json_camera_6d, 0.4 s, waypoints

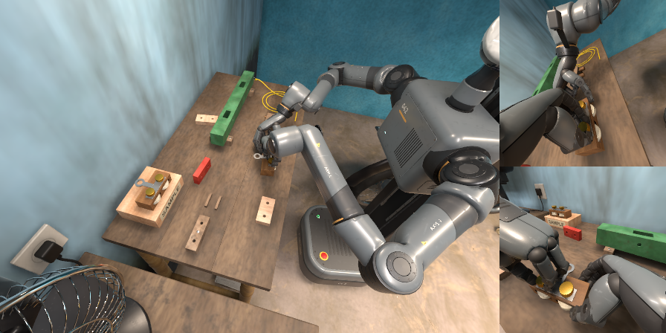R 73 -68 886, 5 96 29, -100 3 9, 43, tips 16 17 123, 26 76 125, 6 76 125, -14 43 56. L 80 -23 818, -6 63 78, 14 77 -62, 16, tips 17 -31 124, 25 -62 125, 6 -64 125, -13 -40 63. Base. Camera 674, 6 -62 -78
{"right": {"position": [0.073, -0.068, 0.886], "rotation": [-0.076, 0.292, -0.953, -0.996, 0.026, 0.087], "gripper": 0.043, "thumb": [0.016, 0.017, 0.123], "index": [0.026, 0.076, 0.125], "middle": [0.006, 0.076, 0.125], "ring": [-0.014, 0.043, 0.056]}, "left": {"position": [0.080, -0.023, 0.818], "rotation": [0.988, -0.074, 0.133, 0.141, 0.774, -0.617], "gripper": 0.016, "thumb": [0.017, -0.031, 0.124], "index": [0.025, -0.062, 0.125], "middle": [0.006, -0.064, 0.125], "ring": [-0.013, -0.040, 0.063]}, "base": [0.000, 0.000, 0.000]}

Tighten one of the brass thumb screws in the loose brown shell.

{"right": {"position": [0.073, -0.068, 0.886], "rotation": [-0.078, 0.293, -0.953, -0.996, 0.028, 0.090], "gripper": 0.028, "thumb": [0.019, 0.041, 0.119], "index": [0.026, 0.066, 0.123], "middle": [0.005, 0.063, 0.121], "ring": [-0.013, 0.043, 0.056]}, "left": {"position": [0.080, -0.025, 0.817], "rotation": [0.936, -0.239, 0.260, 0.348, 0.746, -0.567], "gripper": 0.023, "thumb": [0.017, -0.027, 0.124], "index": [0.025, -0.066, 0.125], "middle": [0.006, -0.068, 0.125], "ring": [-0.013, -0.040, 0.065]}, "base": [0.000, 0.000, -0.001]}
